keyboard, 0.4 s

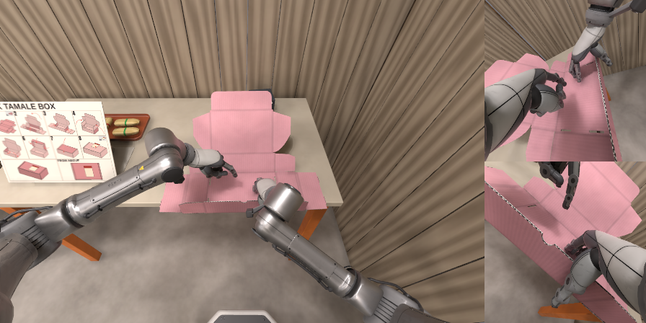R 66 662 385, 0 100 4, -20 -4 98, 104, tips 9 -9 133, 25 111 135, 6 111 135, -11 113 131. L -90 583 429, 5 100 3, -89 6 -45, 0, tips 27 -85 102, 31 -117 132, 5 -44 70, -11 -40 63. Base. Head 0 49. Camera 1458, 0 75 66, 100 0 0

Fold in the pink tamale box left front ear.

R> thumb 0 -1 0 middle 0 2 1 L> a69 r21 s44 e5 j1 index 0 -1 -1
